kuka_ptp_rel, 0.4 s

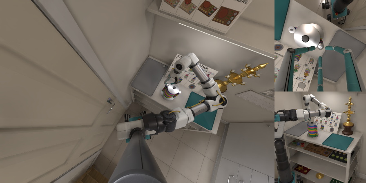R joints 53 82 -34 116 -87 109 165, 365 -380 221, 0 0 -100, 68 73 0, 42, tips 0 -27 200, 23 14 200, -24 14 199. Torso joints 393. Base. Camera 41 -20 1031, 33 -5 -94, -17 -99 -1

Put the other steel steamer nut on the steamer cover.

PTP_REL {A1 11.83, A2 -9.03, A3 -12.61, A4 -13.83, A5 -9.75, A6 0.56, A7 3.78}
GRIP(45.8)
